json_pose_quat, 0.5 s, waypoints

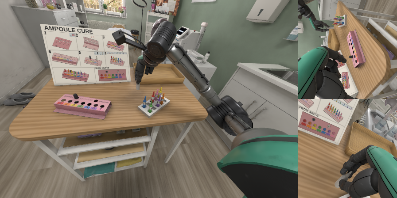R 542 -221 967, 13 11 -98, 91 -41 7, 8, tips 16 35 124, 23 58 125, 6 59 126, -10 43 56, -22 41 51. L 540 314 1008, 59 -20 -78, 32 95 -1, 61, tips 15 5 124, 15 -99 126, 6 -44 74, -10 -40 66, -21 -39 60. Base. Head -30 28. Camera 188 -45 1198, 62 -44 -65, -48 -87 12
{"right": {"position": [0.542, -0.221, 0.967], "rotation": [0.012, -0.834, -0.545, -0.086], "gripper": 0.008, "thumb": [0.016, 0.035, 0.124], "index": [0.023, 0.058, 0.125], "middle": [0.006, 0.059, 0.126], "ring": [-0.010, 0.043, 0.056], "little": [-0.022, 0.041, 0.051]}, "left": {"position": [0.540, 0.314, 1.008], "rotation": [0.327, 0.151, 0.931, -0.057], "gripper": 0.061, "thumb": [0.015, 0.005, 0.124], "index": [0.015, -0.099, 0.126], "middle": [0.006, -0.044, 0.074], "ring": [-0.010, -0.040, 0.066], "little": [-0.021, -0.039, 0.060]}, "base": [0.000, 0.000, 0.000], "head": [-0.520, 0.490]}

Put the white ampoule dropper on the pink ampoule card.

{"right": {"position": [0.581, -0.103, 0.967], "rotation": [0.019, -0.807, -0.585, -0.078], "gripper": 0.000, "thumb": [0.015, 0.044, 0.121], "index": [0.023, 0.055, 0.124], "middle": [0.006, 0.053, 0.123], "little": [-0.021, 0.041, 0.051]}, "left": {"thumb": [0.015, 0.006, 0.124], "index": [0.015, -0.099, 0.125]}}
